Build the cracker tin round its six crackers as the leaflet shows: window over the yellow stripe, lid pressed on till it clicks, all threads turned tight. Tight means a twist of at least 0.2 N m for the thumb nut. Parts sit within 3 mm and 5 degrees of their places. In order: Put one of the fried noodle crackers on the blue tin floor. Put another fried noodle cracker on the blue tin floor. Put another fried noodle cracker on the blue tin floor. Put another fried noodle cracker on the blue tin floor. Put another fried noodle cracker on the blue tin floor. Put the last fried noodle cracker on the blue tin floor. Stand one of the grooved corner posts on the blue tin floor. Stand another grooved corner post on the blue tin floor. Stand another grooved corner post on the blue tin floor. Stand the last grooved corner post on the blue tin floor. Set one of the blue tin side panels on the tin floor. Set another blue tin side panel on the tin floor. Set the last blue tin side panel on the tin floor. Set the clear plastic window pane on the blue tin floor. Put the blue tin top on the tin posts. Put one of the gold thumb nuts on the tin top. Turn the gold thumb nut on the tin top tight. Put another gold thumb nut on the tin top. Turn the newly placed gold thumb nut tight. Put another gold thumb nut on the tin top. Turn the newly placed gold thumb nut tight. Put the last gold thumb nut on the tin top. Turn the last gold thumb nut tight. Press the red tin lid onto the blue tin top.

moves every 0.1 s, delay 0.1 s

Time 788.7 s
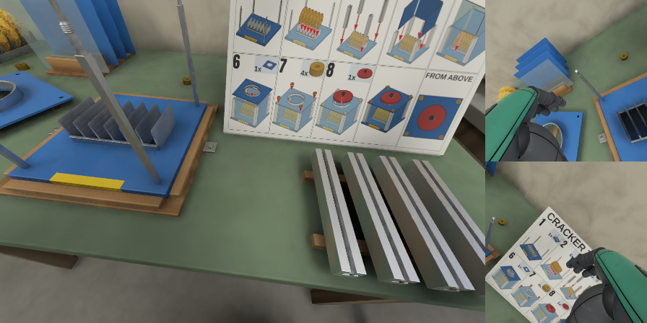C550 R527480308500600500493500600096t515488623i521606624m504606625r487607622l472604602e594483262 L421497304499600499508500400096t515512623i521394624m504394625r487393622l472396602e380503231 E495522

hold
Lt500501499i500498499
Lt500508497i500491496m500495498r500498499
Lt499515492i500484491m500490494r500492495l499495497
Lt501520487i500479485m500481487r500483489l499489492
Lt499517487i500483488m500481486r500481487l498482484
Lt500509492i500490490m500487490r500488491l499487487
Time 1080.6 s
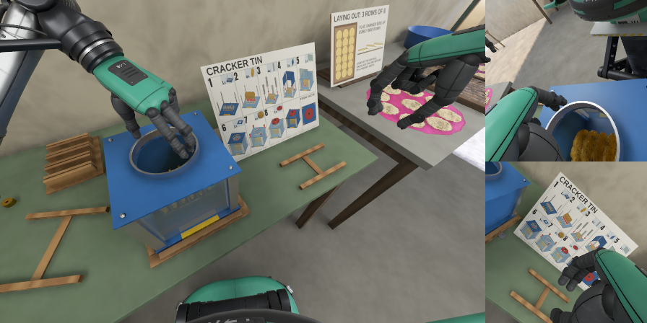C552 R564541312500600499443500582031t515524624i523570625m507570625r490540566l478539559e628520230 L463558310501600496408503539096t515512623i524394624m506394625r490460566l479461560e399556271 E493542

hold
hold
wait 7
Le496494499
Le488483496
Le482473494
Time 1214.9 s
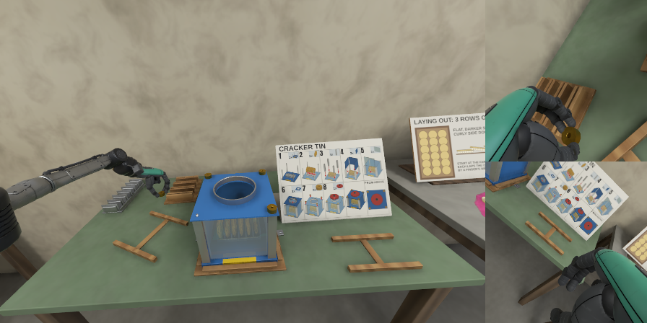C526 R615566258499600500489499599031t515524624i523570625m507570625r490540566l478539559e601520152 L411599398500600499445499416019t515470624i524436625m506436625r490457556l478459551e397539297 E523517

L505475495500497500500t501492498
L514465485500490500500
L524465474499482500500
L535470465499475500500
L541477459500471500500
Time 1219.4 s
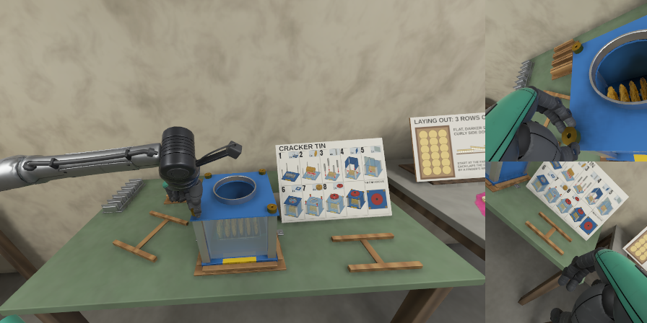C526 R615566258499600501489499599031t515524624i523570625m507570625r490540566l478539559e601520152 L467571337501600501553501415019t515470624i524436625m506436625r490457556l478459551e396523294 E523517

L500499500500473501500
L501498500500473501500e523483515
L500498500500478500500
L500498500500484500500
hold
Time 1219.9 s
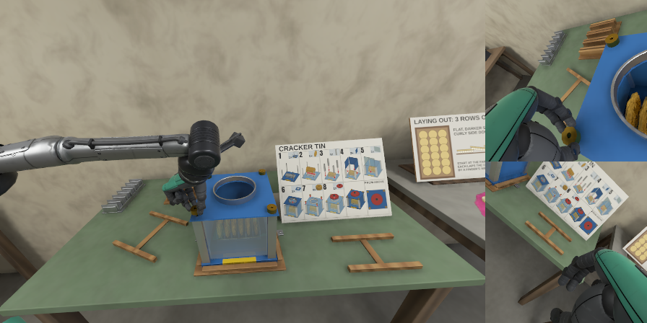C526 R615566258499600500489499599031t515524624i523570625m507570625r490540566l478539559e601520152 L467570337499600501581501441019t515470624i524436625m506436625r490457556l478459551e405517300 E523517

hold
hold
L500500500500500500500
L500501500500499500500
L500502500
L500503500501499501500
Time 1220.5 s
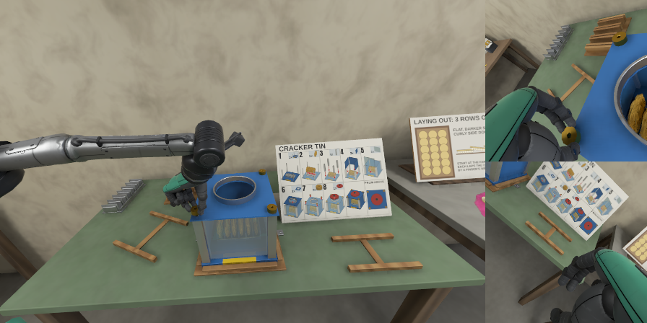C526 R615566258499600501489499599031t515524624i523570625m507570625r490540566l478539559e601520152 L467571337499600501582501442019t515470624i524436625m506436625r490457556l478459551e406517300 E523517

L500503500
L500504500
L500504500
L500504500500502500500
L499502499500512499500
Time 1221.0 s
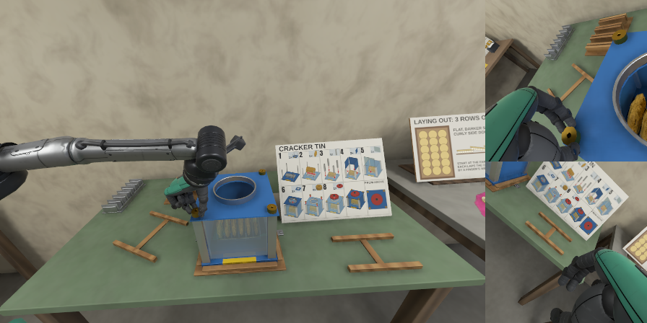C526 R615566258499600501489499599031t515524624i523570625m507570625r490540566l478539559e601520152 L467573337499600502580502441019t515470624i524436625m506436625r490457556l478459551e406518301 E523517

L499501500500524499500
L499500500500535499500
L499499499500538500500
L499497499500527500500t502491498i499503499m500504499
L500495500
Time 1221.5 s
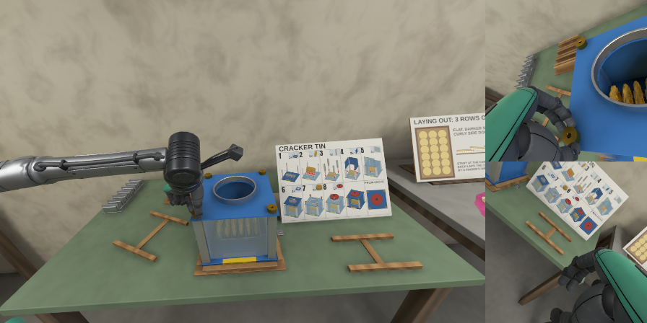C526 R615566258499600501489499599031t515524624i523570625m507570625r490540566l478539559e601520152 L467573337500600501543501410019t516470624i524436625m506436625r490457556l478459551e394525293 E523517

hold
hold
Lt499492498i499505499
hold
hold
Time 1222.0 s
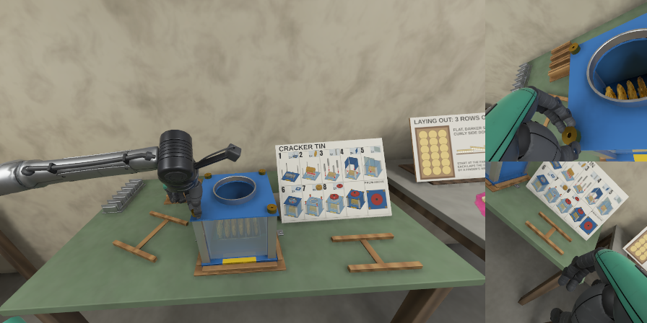C526 R615566258499600501489499599031t515524624i523570625m507570625r490540566l478539559e601520152 L467572337500600501542501409019t516469624i524436625m506436625r490457556l478459551e394526292 E523517

hold
L500491500
L497484500500501500500e498495496
L485484499500502500500
L469492498500504500500
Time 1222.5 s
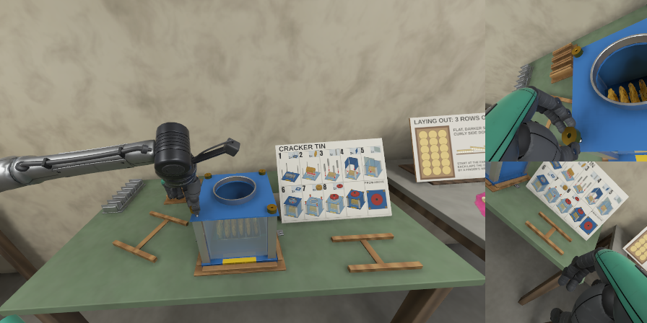C526 R615566258499600500489499599031t515524624i523570625m507570625r490540566l478539559e601520152 L463568337500600501540501408019t515470624i524436625m506436625r490457556l478459551e392525290 E523517

L451509496500506500500
L440522495500507500500
L435531494500508500500e473570429
L435531494500508501500e486565426
L435532494500508501500e497556424
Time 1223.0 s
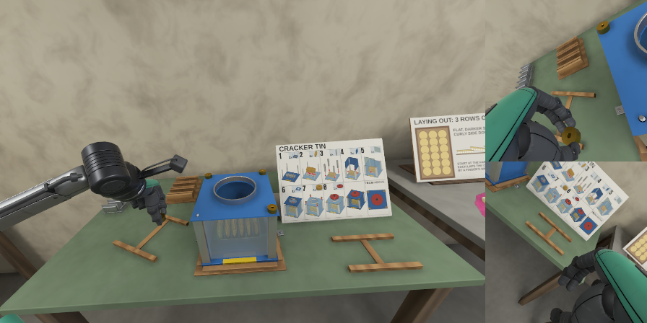C526 R615566258499600500489499599031t515524624i523570625m507570625r490540566l478539559e601520152 L437577335501600501529501404019t515470624i524436625m506436625r490457556l478459551e378554261 E523517

L435531494500508501500e506542428
L434532493500508501500e511531434
L434531493500508501500e514523445
L435531494500508500500e509504454
L435530494500508500500e503486462
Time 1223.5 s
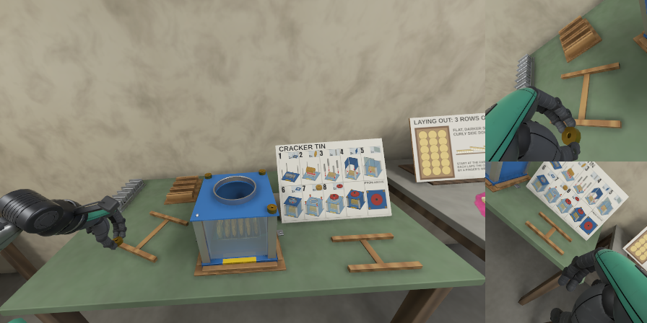C526 R615566258499600501489499599031t515524624i523570625m507570625r490540566l478539559e601520152 L404593333500600500515500401019t515470624i524436625m506436625r490457556l478459551e382568230 E523517

L435530494500508501500e498475471
L436530494500508501500e497476481
L445536495500507501500e496480492
L457541496501506500500e496484497
L476540498e495485503
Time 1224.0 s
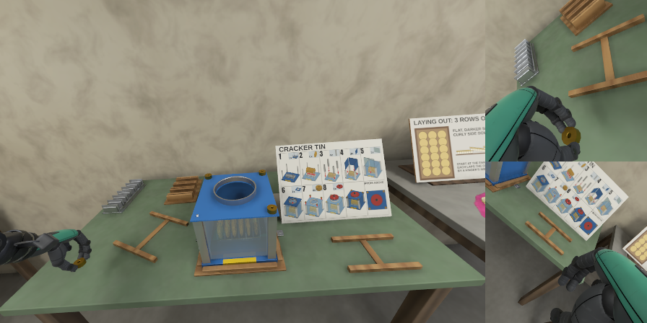C526 R615566258499600501489499599031t515524624i523570625m507570625r490540566l478539559e601520152 L374613330500600499502499400019t515470624i524436625m506436625r490457556l478459551e380557222 E523517

L491531500e495487505
L500517501500500501500
hold
hold
L501499500
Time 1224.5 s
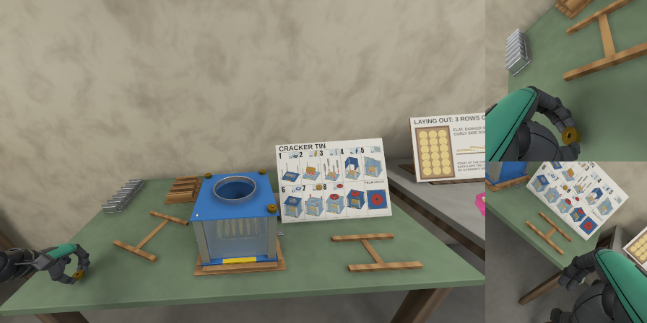C526 R615566258499600501489499599031t515524624i523570625m507570625r490540566l478539559e601520152 L373619330500600499501499400019t515470624i524436625m506436625r490457556l478459551e379554224 E523517

hold
L501501500
L501504500
L501507500
L501508500
L501506500
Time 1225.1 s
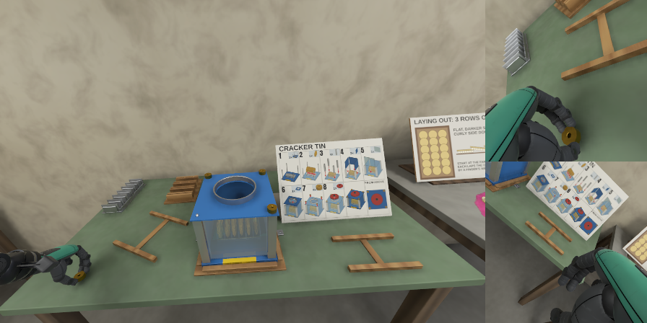C526 R615566258499600501489499599031t515524624i523570625m507570625r490540566l478539559e601520152 L373622330500600499501499400019t515470624i524436625m506436625r490457556l478459551e379554224 E523517

hold
hold
hold
Lt500496499i500502500m500502499
Lt500501500i500501500m500501500
Li500499500m500499500
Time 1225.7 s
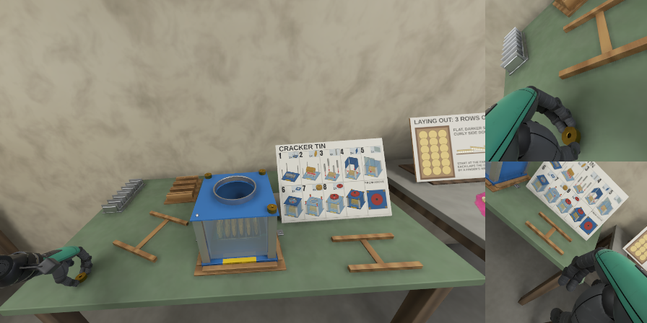C526 R615566258499600501489499599031t515524624i523570625m507570625r490540566l478539559e601520152 L373622330500600499501499400020t515470624i524436626m506435626r490457556l478459551e379554224 E523517

Lt500501500i500498500m500498500
Lt500502500i500497500m500497500
Lt500503500i500497500m500497500
Lt500507500i500494500m500494500r500502504l500501503
Lr500501503
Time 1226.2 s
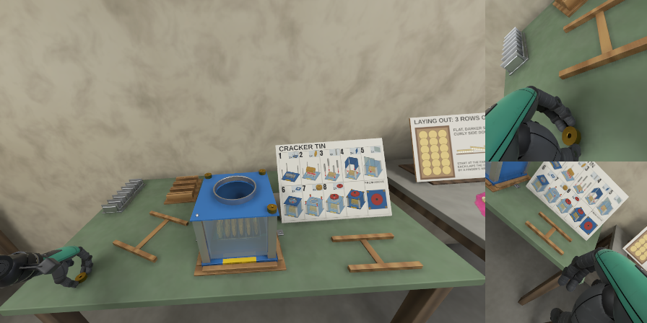C526 R615566258499600501489499599031t515524624i523570625m507570625r490540566l478539559e601520152 L373622330500600499501499400026t515474624i524432626m506432626r490457556l478459551e379554224 E523517

Lr500502507l501502506
Ll501501504
Lr500500504
Lr500500502l500500502
L500494500r500500502
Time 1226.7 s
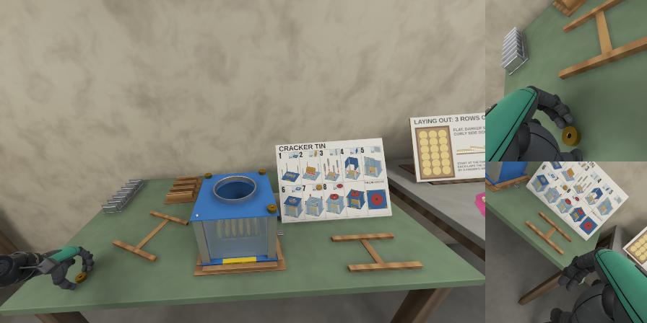C526 R615566258499600501489499599031t515524624i523570625m507570625r490540566l478539559e601520152 L373622330500600499501499400036t515479624i524428626m506428626r490459563l478461557e379554224 E523517

L500484500l500500502
L500477500r500500502
L500476500l501500501e501499496
L500481500e501500497
hold
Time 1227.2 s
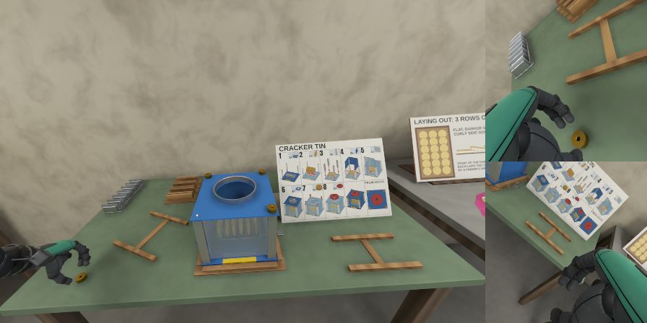C526 R615566258499600501489499599031t515524624i523570625m507570625r490540566l478539559e601520152 L373613330499600500501500400036t515479624i524428626m506428626r490459566l479461559e379553223 E523517

L500498500
hold
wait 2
Lt500504501i499495501m499504498
Lt500514502i497484502m499517486
Lt500525501i494474500m499527469
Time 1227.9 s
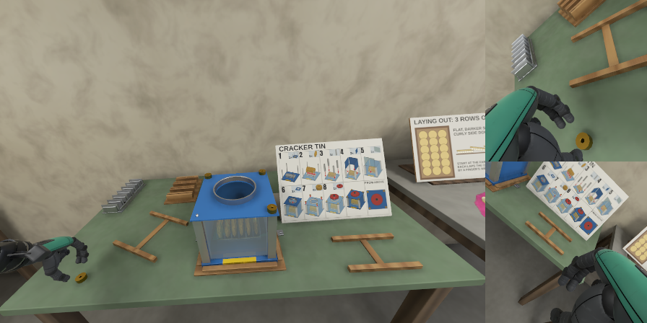C526 R615566258499600501489499599031t515524624i523570625m507570625r490540566l478539559e601520152 L373612330499600499501499400041t515484625i523422627m506434622r490459566l479461559e379553223 E523517

Lt500528498i493473497m500523460
Lt500520497i494483496m501512467
hold
Lm501501493
Lm500499496
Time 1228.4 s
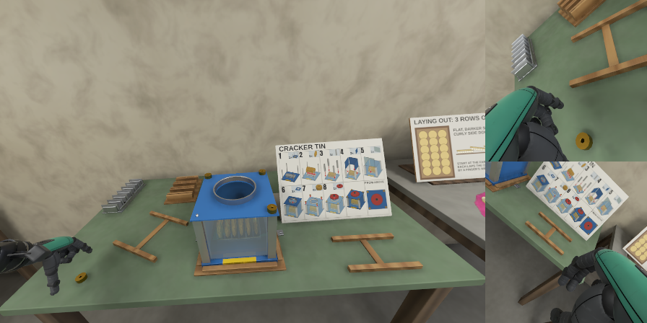C526 R615566258499600501489499599031t515524624i523570625m507570625r490540566l478539559e601520152 L373612330499600499501499400070t515512623i515395624m506457578r490459566l479461559e379553223 E523517

Lt500498501i500507502m500499497
Lt500492501i500512501
Lt500487501i500515501
Lt500487501i500511500
Li500511500
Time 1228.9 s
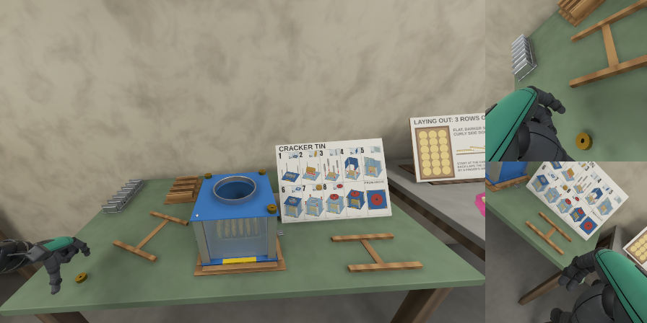C526 R615566258499600501489499599031t515524624i523570625m507570625r490540566l478539559e601520152 L373612330499600499501499400056t515503624i515409625m506457575r490459566l479461559e379553223 E523517

Li500512500
Lt500498498i500511500
Lt500493499i500505500
Lt500490500i500505500
Lt500489500
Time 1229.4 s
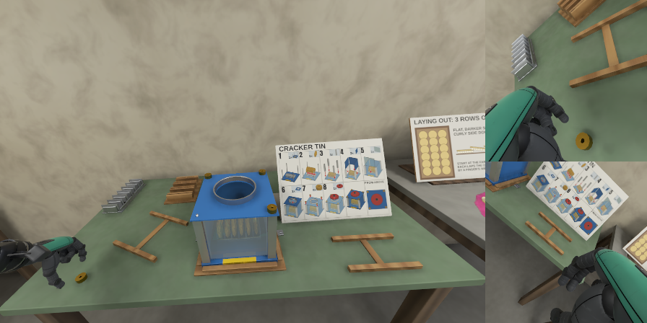C526 R615566258499600501489499599031t515524624i523570625m507570625r490540566l478539559e601520152 L373612330499600499501499400037t515492624i515423626m506457575r490459566l479461559e379553223 E523517

Lt500489500
Lt500495500i500508499m500500499r500500499
Lt500501500i500501500r500501500
Lt500501500i500501500
L500500500500500501500t500497500i500497500m500500501
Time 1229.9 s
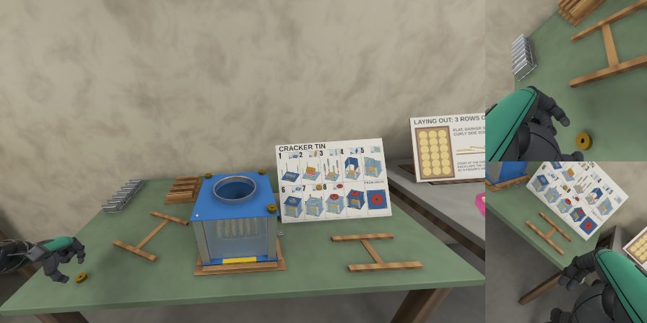C526 R615566258499600501489499599031t515524624i523570625m507570625r490540566l478539559e601520152 L373612330499600499501499400025t515483625i515429625m506457574r490460566l479461559e379553223 E523517

L501501500499498506500
L502503501498497514500t500497500
L504506501497495522500e497495507
L506508501496494528500e496499513
L506509502496492532500e494501521
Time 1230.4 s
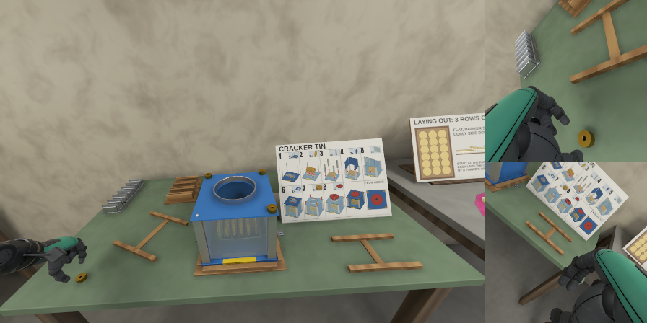C526 R615566258499600501489499599031t515524624i523570625m507570625r490540566l478539559e601520152 L373614330478598496507498400023t515480625i515427625m506457575r490460566l479461559e378551225 E523517

Re500499501 L505509503496492533500e493501531
L504509503497493531500e493501537
L504508503497494527500
L503510502498496518500
L501511501499498510500e498492524
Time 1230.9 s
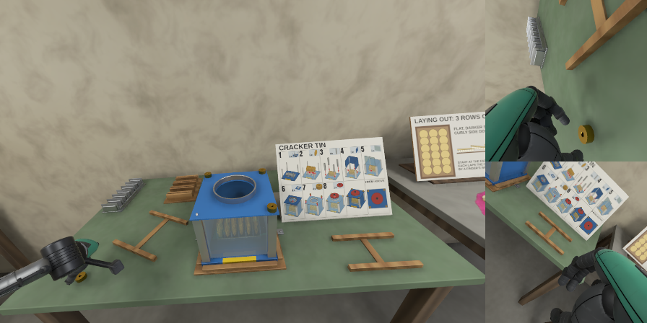C526 R615565257499600501489499599031t515524624i523570625m507570625r490540566l478539559e601519152 L374617331435575487519500402023t515480625i515427625m506457575r490460566l479461559e375550241 E523517

L500514499499499504500e499493518
L500513499e499493514
L500510499e499495508
Le500498503
hold
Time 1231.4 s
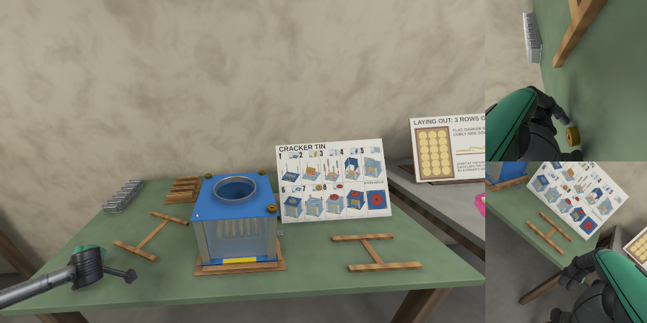C526 R615566258499600500489499599031t515524624i523570625m507570625r490540566l478539559e601520152 L374623331431571486520500402023t514480625i515427625m506457575r490460566l479461559e375548248 E523517

hold
hold
Lt501494500i500505500
Lt501488500i500510500
Lt501488500i500511500
Lt501497500i500502500
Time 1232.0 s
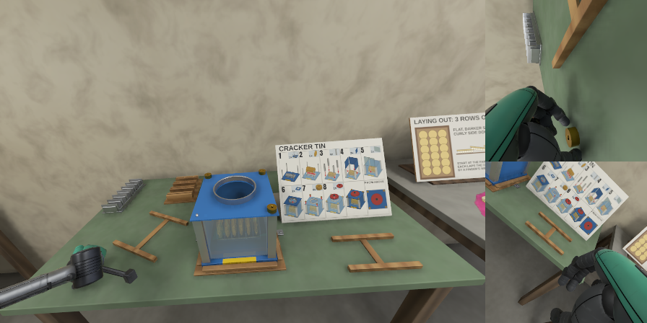C526 R615566258499600501489499599031t515524624i523570625m507570625r490540566l478539559e601520152 L374623331431571486520500402013t514473625i515433625m506457575r490460566l479461559e375548247 E523517

Lt502494498i501505498m500500498r500499498l500500499
Lt502492497i502508497m500500497r500500497l500500497
Lt502495499i501505499m500500497r500500497
Lt501497499m500500497r500500497
Lt500496499m500500497r500500497l500499498
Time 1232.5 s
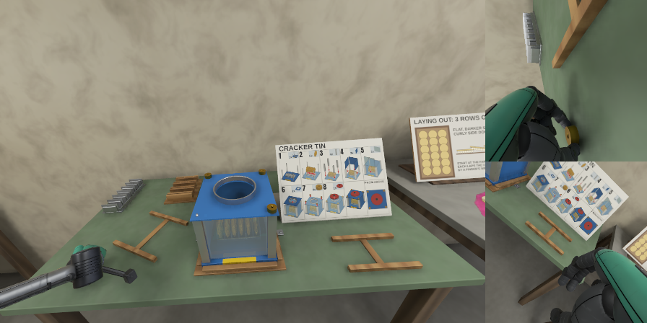C526 R615566258499600501489499599031t515524624i523570625m507570625r490540566l478539559e601520152 L374623331431571486520500402011t515471624i515434625m506457571r490460563l479461557e375548247 E523517

Lt501494499i501506499m500500497l501499498
L499496501t500495499i500505499m500500497r500499498l501499498
Re500499500 L499489501t501494499m500500497r500499498l500499498e499493498
L499485500501500495500t500495499e499491489
L499488499503500487500t500496499i500504499r500499499
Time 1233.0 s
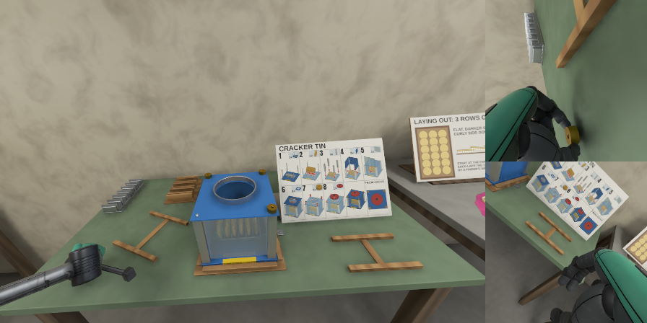C526 R615566258499600500489499599031t515524624i523570625m507570625r490540566l478539559e601520152 L374619331434574486520500402011t515471624i515434625m507456567r490459559l478459553e375546246 E523517

L497492499505500478500i501504499l500501500
L495496499506500472500m500500501
L494497498507500469500r500500501l501501501
L494498498508500469500t500495499i500505499e506502470
L495499499508500468500t500494499i500507499m500499499r500500499l500499500e505500477
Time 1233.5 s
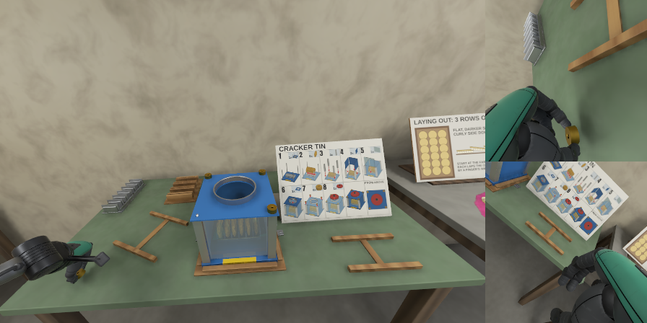C526 R615566258499600501489499599031t515524624i523570625m507570625r490540566l478539559e601520152 L373619331477597495520499402011t515471624i515434625m507457567r490459560l479460554e376546230 E523517

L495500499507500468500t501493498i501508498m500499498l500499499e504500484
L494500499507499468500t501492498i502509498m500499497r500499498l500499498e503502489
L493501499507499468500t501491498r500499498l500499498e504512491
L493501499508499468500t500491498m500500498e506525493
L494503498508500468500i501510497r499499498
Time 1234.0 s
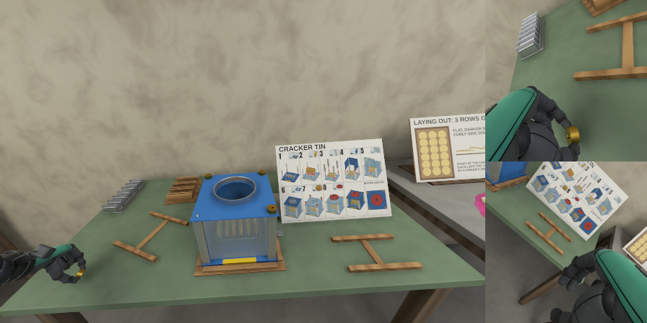C526 R615566258499600501489499599031t515524624i523570625m507570625r490540566l478539559e601520152 L372620331531595506521499402010t515470624i516435625m507455564r490458557l478458552e378551224 E523517

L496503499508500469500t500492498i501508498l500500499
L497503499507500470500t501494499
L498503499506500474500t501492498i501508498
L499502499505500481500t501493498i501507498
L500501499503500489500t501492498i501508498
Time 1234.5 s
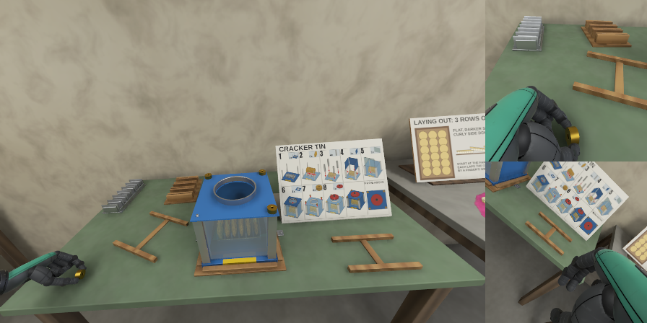C526 R615566258499600501489499599031t515524624i523570625m507570625r490540566l478539559e601520152 L372620330566574514521499402010t514471624i516435625m507456563r490457556l478458551e382568228 E523517

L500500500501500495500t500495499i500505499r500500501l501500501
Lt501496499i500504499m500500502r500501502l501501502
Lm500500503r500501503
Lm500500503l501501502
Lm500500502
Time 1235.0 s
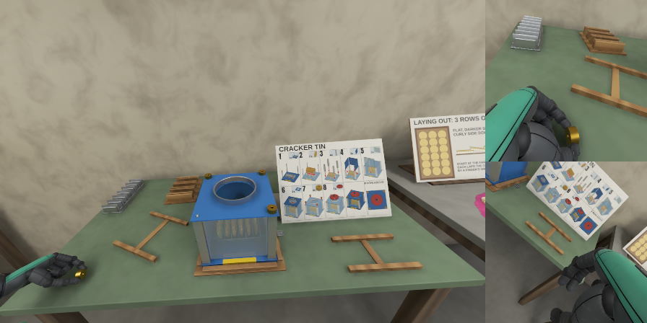C526 R615566258499600501489499599031t515524624i523570625m507570625r490540566l478539559e601520152 L372620331569571514521499402011t515471624i515434625m507456566r490458559l479459553e383569229 E523517

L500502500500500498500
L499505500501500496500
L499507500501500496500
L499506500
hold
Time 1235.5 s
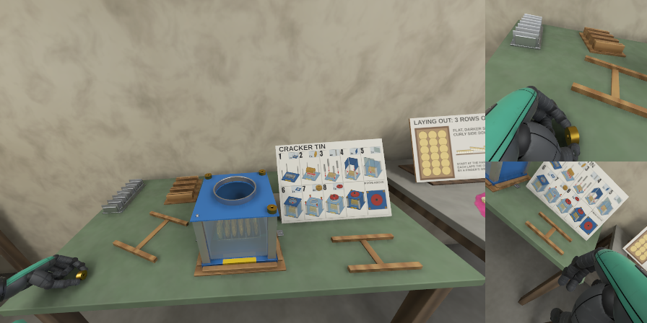C526 R615566258499600500489499599031t515524624i523570625m507570625r490540566l478539559e601520152 L372622331572567515521499402011t515471624i515435625m507456567r490458559l479460554e383571230 E523517

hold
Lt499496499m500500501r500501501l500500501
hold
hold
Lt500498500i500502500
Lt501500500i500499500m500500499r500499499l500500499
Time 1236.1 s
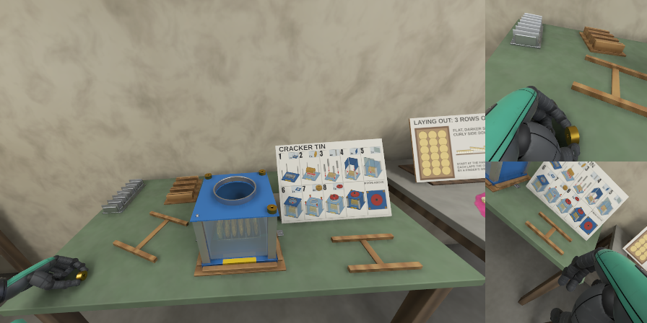C526 R615566258499600501489499599031t515524624i523570625m507570625r490540566l478539559e601520152 L372622331572568515521499402011t515471624i515434625m507456567r490459560l478460555e383571230 E523517

Lt500501500
Lt500502500i500499500
Lt500503500i500498500
Lt500503500i500497500
Lt500506500i500495500m500500502r500500502l500500502
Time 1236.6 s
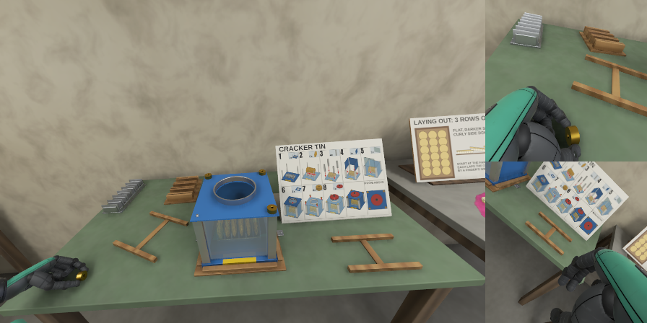C526 R615566258499600501489499599031t515524624i523570625m507570625r490540566l478539559e601520152 L372623331572568515521499402015t515474624i515431625m507456566r490458559l478460554e383571230 E523517

Lm500501505
Lt500504500i500497500m499500506
Lm499500505r500500502l500500502
hold
Lm500500502r500500502
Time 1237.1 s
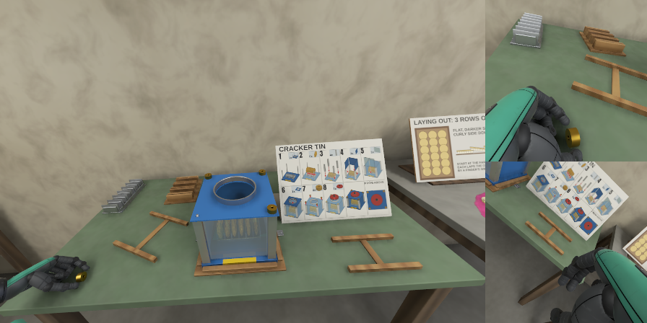C526 R615566258499600501489499599031t515524624i523570625m507570625r490540566l478539559e601520152 L372622331572568515521499402023t515479624i515427625m506456573r490458562l478460557e383571230 E523517

Lr500500502l501500501
Ll501500501
hold
Lr500501501l500501501
L500497500
L500490500r500501501
L500485500r500501501l501500501
L500484500l501500501
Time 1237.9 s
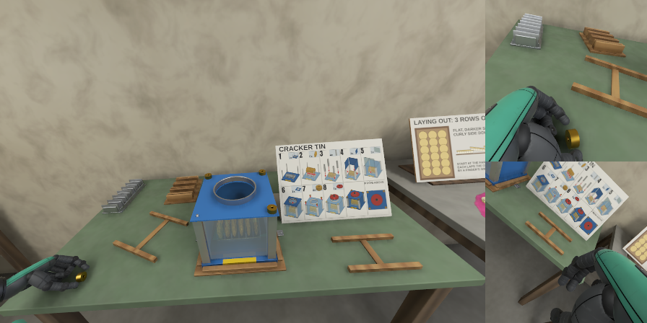C526 R615566258499600501489499599031t515524624i523570625m507570625r490540566l478539559e601520152 L372620331572568515521499402023t515479624i515427625m506457574r490459565l478461559e383570229 E523517

L501487500
hold
hold
hold
hold
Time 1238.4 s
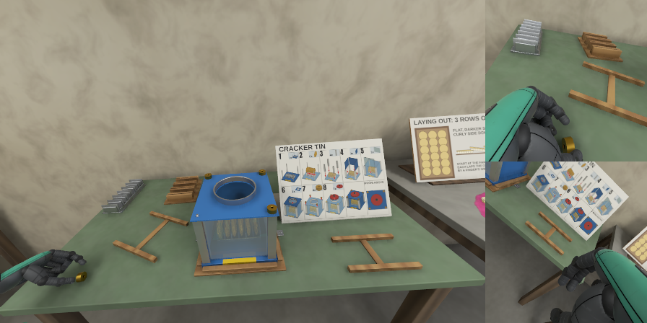C526 R615566258499600501489499599031t515524624i523570625m507570625r490540566l478539559e601520152 L372616331572568515521499402023t515479624i515427625m506457574r490460566l479461560e383568228 E523517

L500500500500500501500
L501499500498500507500
L502498500496500515500
L503497501494500524500
L504497501493500531500
L506497501492500534500e490453493
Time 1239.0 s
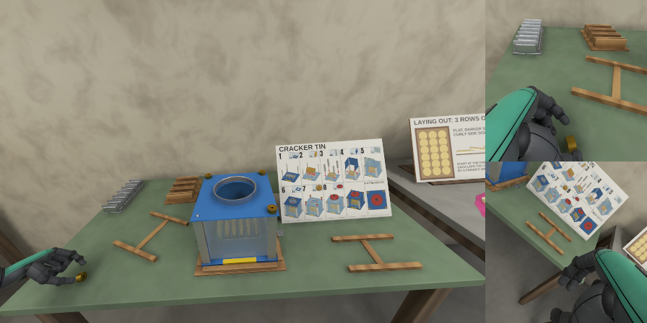C526 R615566258499600501489499599031t515524624i523570625m507570625r490540566l478539559e601520152 L373616331554584510521498402023t515479624i515427625m506457574r490460566l479461560e380558224 E523517

L507498501492500535500e491451500
L508499502492501535500e492455509
L509500502492501535500e494469513
L508501502493501534500e496488514
L506501502493500535500e496500518
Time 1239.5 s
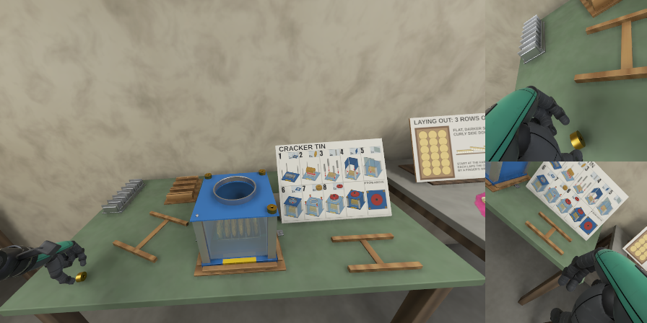C526 R615566258499600501489499599031t515524624i523570625m507570625r490540566l478539559e601520152 L374617330497600498521499402023t515479624i515427625m506457574r490460566l479461560e376540228 E523517

L505502501492500535500e495503525
L505501502492500535500
L504503501493500533500
L504504501494500530500
L503507501495500521500
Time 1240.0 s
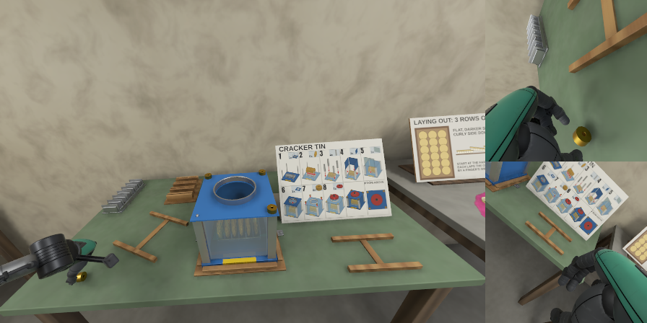C526 R615566258499600501489499599031t515524624i523570625m507570625r490540566l478539559e601520152 L375617331443582489520500402023t515479624i515427625m506457574r490460566l479461560e374540244 E523517

L501510501497499513500
L499513500
L500513499
L500509499
hold
